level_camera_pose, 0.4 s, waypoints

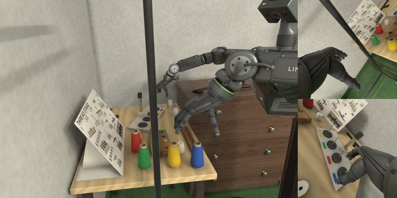R 51 487 1320, -1 100 0, -97 -1 -26, 66, tips 13 0 105, 20 79 106, 5 79 105, -9 33 56, -18 33 50. L 114 288 515, 0 100 0, 97 0 -24, 81, tips 13 10 103, 18 -89 104, 3 -89 105, -11 -90 102, -24 -88 86. Base. Camera 605, -2 35 94, 100 6 0
R513622580499600500403499474066t500500500i500500500m500500500r500500500l500500500 L529572379500600500597500476081t500500500i500500500m500500500r500500500l500500500 B500500500

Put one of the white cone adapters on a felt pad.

R529630607499600500403499474066r500501499
